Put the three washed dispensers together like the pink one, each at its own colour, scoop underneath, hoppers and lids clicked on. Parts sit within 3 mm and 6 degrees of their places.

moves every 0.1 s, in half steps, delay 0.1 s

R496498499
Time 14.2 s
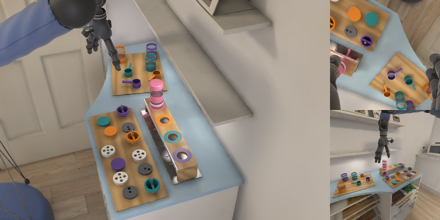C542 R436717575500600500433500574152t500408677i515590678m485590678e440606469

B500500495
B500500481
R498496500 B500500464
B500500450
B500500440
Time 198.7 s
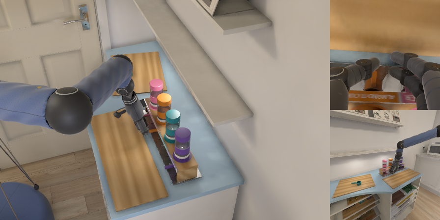C542 R476780531522597511465498594017t500479676i515519678m485519678e437656423

R457470544500460500500m500508500e503486516
R453476566498444502500t500497500e511482531
R452482574498434502500e513486539
R456488572498432502500e513492539
R459490568498432502500i500501500e513492541
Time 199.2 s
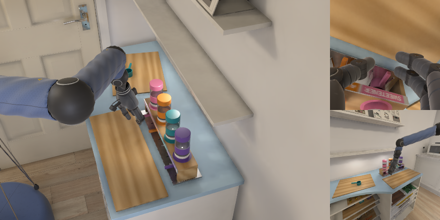C542 R465774544516597518431498572035t500470676i515528678m485528678e439651429

R461490565500432502500e514492545
R465488563500432502500
R469490561500432500500
R469492563500432500500
R471492561498432500500e514484569
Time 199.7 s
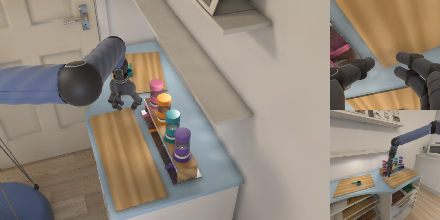C542 R455772562502598522401498516036t500470676i515529678m485528678e442648443

R475490560498432500500e512480575
R477490562498432500500e509476584
R481492562500432500500e507480586
R483492562500432500500e505482588
R485492561500434500500e502480594
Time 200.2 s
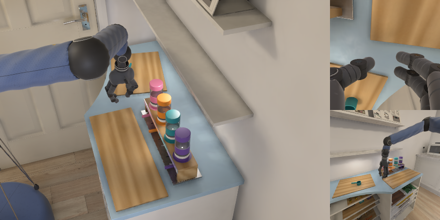C542 R449771578489598517411497454036t500470676i515529678m485528678e445642464

R485492561500434498500
R487490563500432498500
R491490563500432498500
R493490565500432498500
R495492565500432498500e474472617
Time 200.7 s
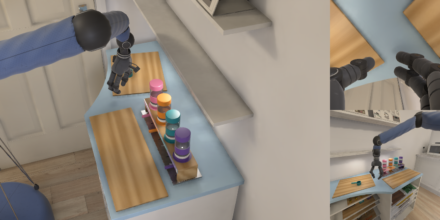C542 R446769595481598506456497410036t500470676i515529678m485528678e444635491

R497492564500432498500e469476615
R499492564500432498500e475498604
R502492566502432498500e474504600
R505492566502432498500e472510601
R508490568502432496500e466508601
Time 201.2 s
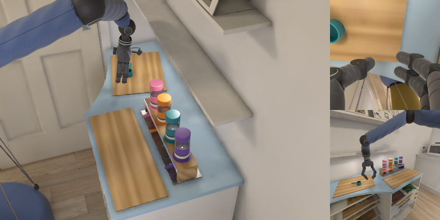C542 R446768612482598494518498402036t500470676i515529678m485528678e436630520

R508492570500432496500e464516599
R508492574500432498500e462522599
R508494576502432498500e464530595
R510498577502432498500e452522598
R511500581502432498500
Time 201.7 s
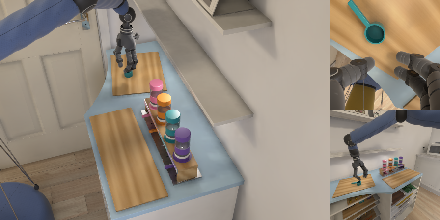C542 R449766631489598486573498432036t500470676i515529678m485528678e427633545

R511504585502434498500
R511510581502440498500
R509520561502452498500
R505524536502468498500
R503518514502484498500
